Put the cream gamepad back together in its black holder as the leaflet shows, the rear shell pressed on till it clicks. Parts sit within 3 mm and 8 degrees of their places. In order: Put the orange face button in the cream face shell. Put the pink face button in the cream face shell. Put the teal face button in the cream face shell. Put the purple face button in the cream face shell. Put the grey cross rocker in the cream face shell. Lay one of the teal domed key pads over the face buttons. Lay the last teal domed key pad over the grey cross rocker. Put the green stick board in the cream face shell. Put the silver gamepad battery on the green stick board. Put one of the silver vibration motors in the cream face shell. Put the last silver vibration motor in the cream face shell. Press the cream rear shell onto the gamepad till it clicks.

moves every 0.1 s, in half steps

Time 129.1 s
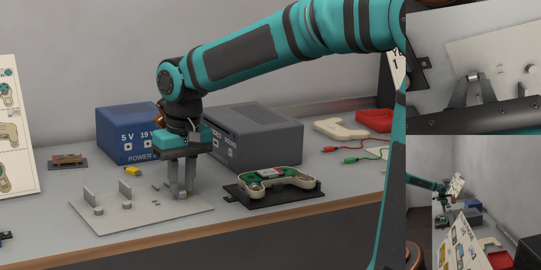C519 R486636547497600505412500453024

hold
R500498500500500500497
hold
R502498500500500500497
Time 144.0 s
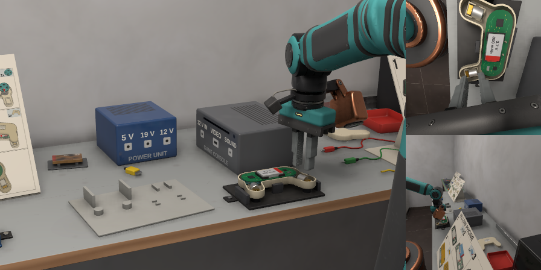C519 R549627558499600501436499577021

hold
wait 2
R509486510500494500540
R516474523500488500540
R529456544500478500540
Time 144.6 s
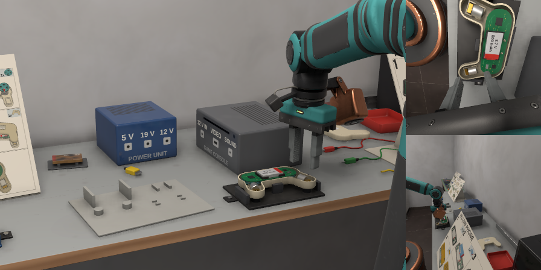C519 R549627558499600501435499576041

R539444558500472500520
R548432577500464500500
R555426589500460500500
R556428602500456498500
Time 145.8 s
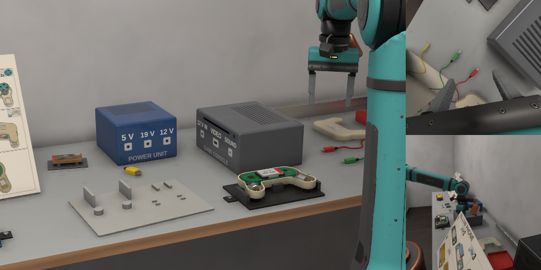C519 R571609608499600500402499518072

R535544623502456500500
R532548622502456500500
R532554620502456500500
R531562618502456500500
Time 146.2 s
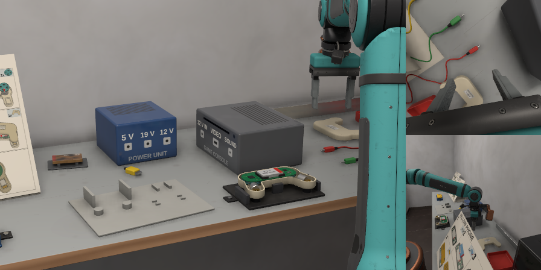C519 R578618631499600499401499490072

R532566614502458500500
R528560598502462500500
R524552579502468500500
R515536554502478500500
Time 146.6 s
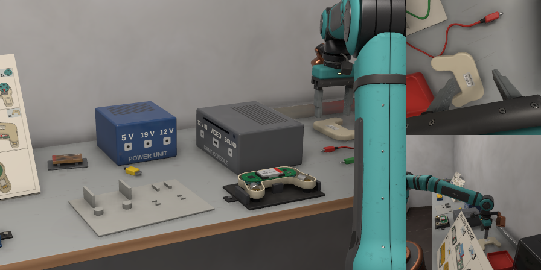C519 R583628649499600499405499468072

R511524534502486500500
R504512517502492500500
R502504508
hold
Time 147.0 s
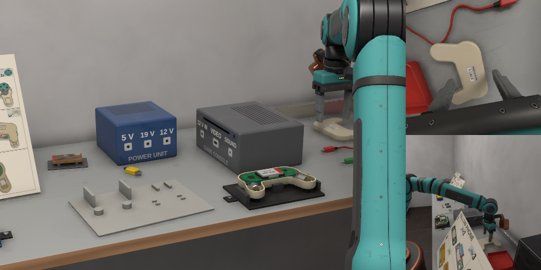C519 R584632653500600500408500461072

hold
hold
R502506500
R502514500500500498500
R504524501
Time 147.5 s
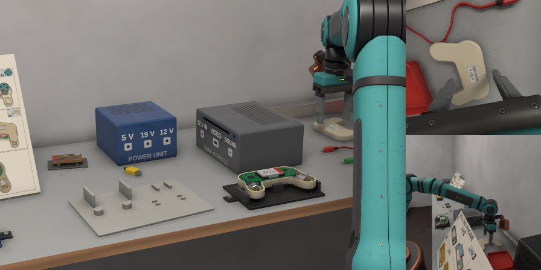C519 R585634654500600500408500461072

R502526501
R502526500
R501522498
R499518496
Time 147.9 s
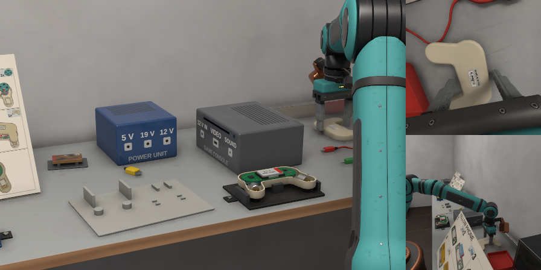C519 R585638654500600500408500461072

R500512498
R500508498
R500504498
hold
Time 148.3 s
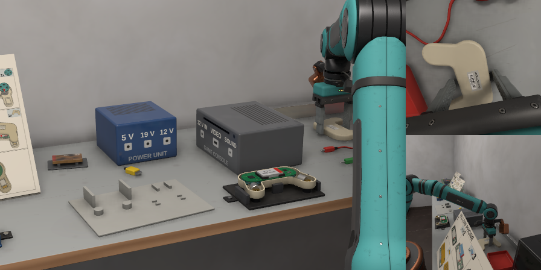C519 R585640654500600500408500461072

hold
hold
R500498498500500500480
hold
hold
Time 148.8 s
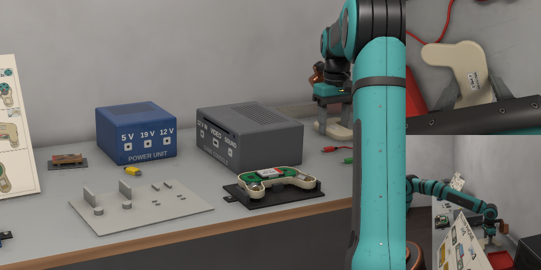C519 R585640654500600500408500461057

hold
R500496498
hold
R500492498
R498486499
R498478499
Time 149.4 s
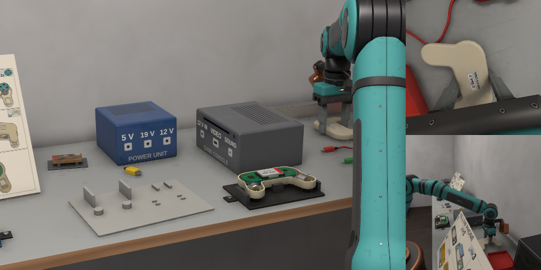C519 R585639654500600500408500461057

R498472499
R500468498
R500472498
R499478496
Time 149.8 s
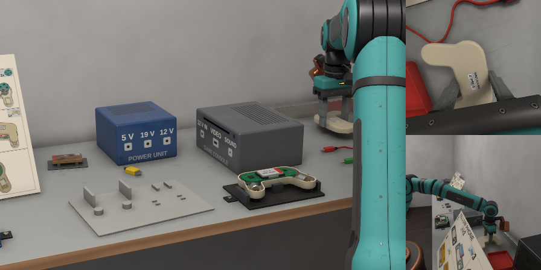C519 R585636654500600500408500461057

hold
R500492498
hold
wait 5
R497496497
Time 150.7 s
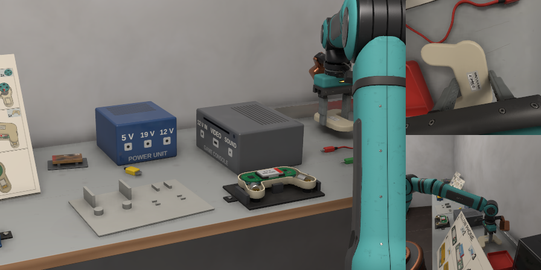C519 R585634654500600500408500461057

hold
hold
R487482491500506500500
R475468483500514500500
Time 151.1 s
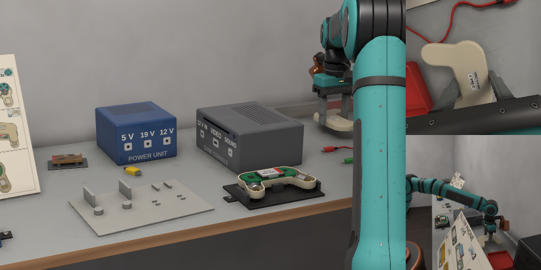C519 R585634654500600500408500462057

R457444469500524500500
R444428458500532500500
R434414440500540500500
R432406426500546500500
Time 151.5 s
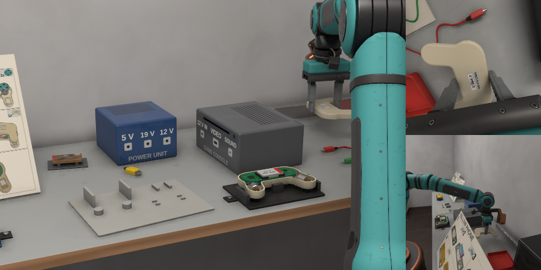C519 R575622647500600500402500481057

R438408406500550500500
R450414391500550500500
R460424378500550500500
R466434370500550500500
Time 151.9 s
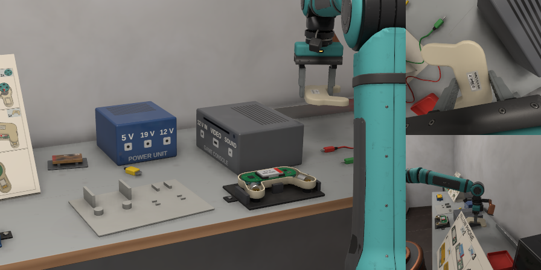C519 R567609629500600500400500509057

R467446366500550500500
R466454362498550500500
R463466359498550500500
R461474357498550500500
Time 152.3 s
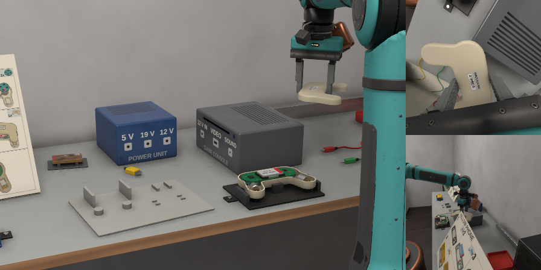C519 R561602607500600500407500537057

R457488358500550500500
R455500359500548500500
R449516362500548500500
R446530367500550500500
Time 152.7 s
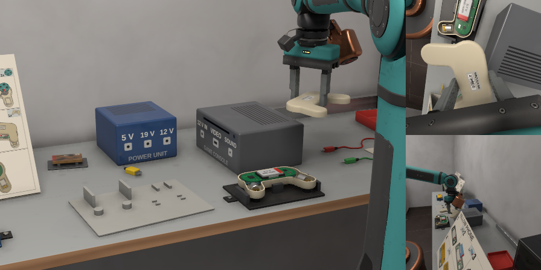C519 R554603585500600500421500562057

R441546377500550500500
R435562388500550502500
R429578404499550502500
R425588422499548502500
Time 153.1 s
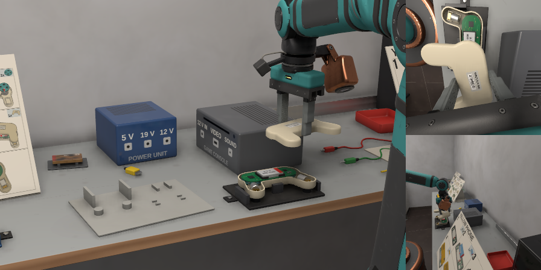C519 R543613567500600501442500582057

R429586445498544500500
R438576466500536500500
R453556483500524500500
R469538491500514502500
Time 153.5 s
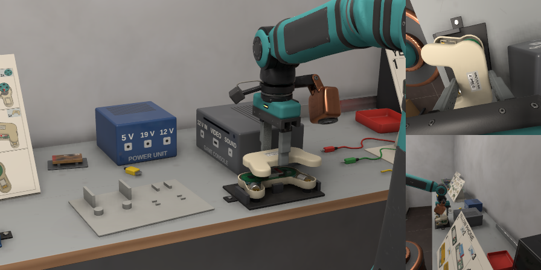C519 R533626561501600500460500591057

R483520496
R491508498
hold
hold
hold
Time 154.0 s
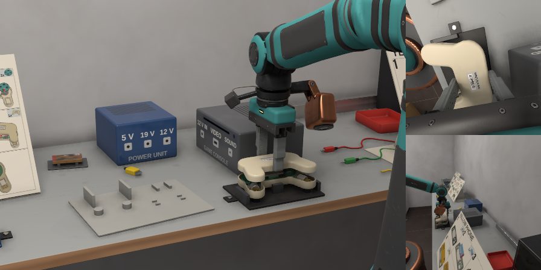C519 R532628561500600500461500592057

hold
hold
R501500498
R502500500
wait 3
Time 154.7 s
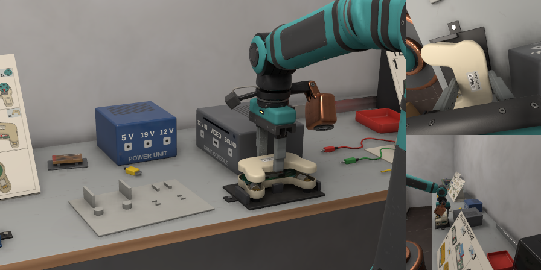C519 R532628561500600500461500592057

hold
R501500498
R501504498498500499500
R501508498
R500512498
R500514498
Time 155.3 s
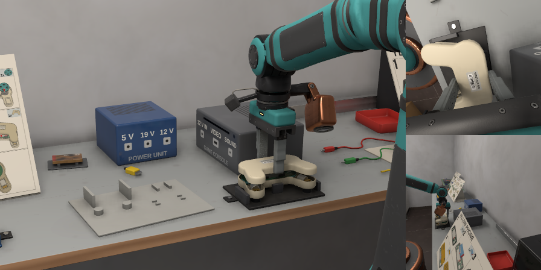C519 R532629561500600499461501592057

R500514498
R501514498
R502512500
R502508500
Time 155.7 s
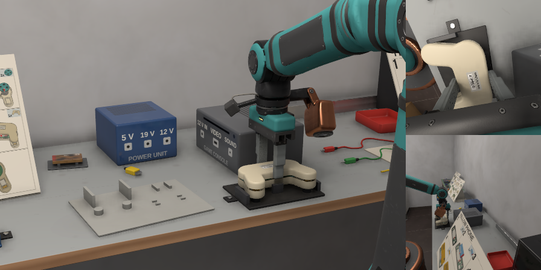C519 R532632561500600499461501592057

R500506500
hold
R500504498
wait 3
R500506498500500500490
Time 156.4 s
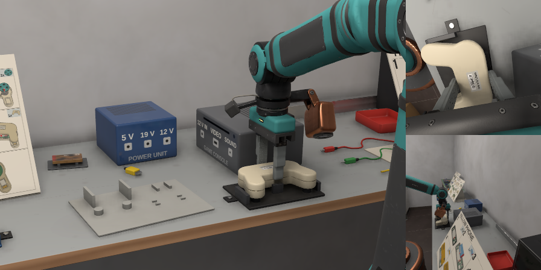C519 R532632561500600500461500592057

R500510498
R500514498
R500518498
R500520498
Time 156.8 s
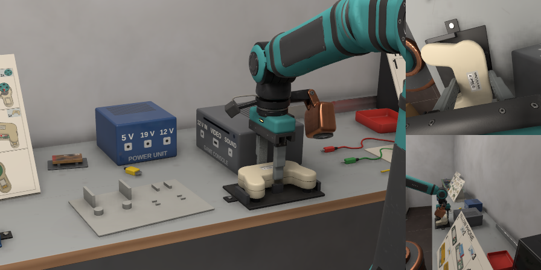C519 R532632561500600500461500592057

R500524498
hold
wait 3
R500516498500500500505
R500510498
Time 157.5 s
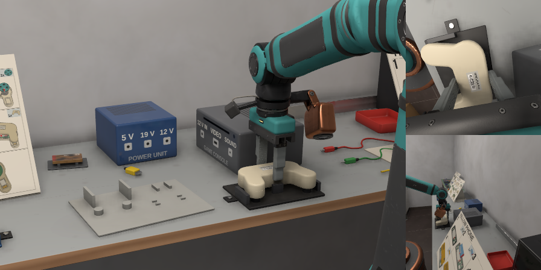C519 R532633561500600500461500592057

R500502498
R500496498
R500494498
R501490498
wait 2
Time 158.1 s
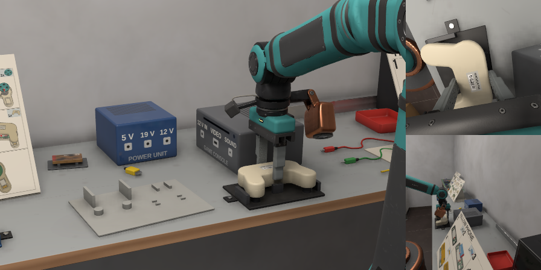C519 R532632561500600500461500592057

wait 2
R500498498
R500500498
R500502498
hold
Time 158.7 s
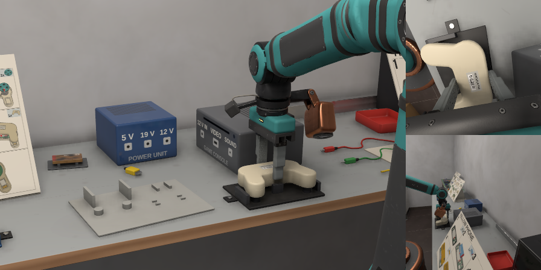C519 R532632561500600500461500592057

hold
hold
hold
R502498500500500500511
hold
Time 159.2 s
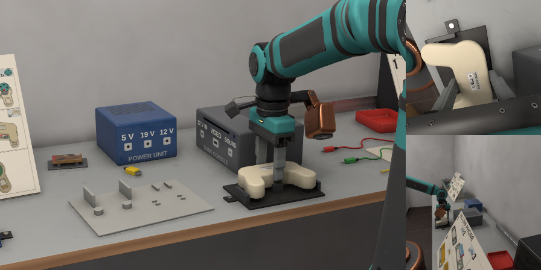C519 R532633561500600500461500592068

hold
R500498498
R500496498
R500492498
R500482498
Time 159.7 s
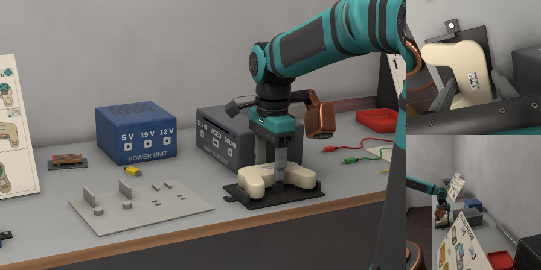C519 R532632561500600500461500592068

R500464498
R500442498
R501416498
R501398498
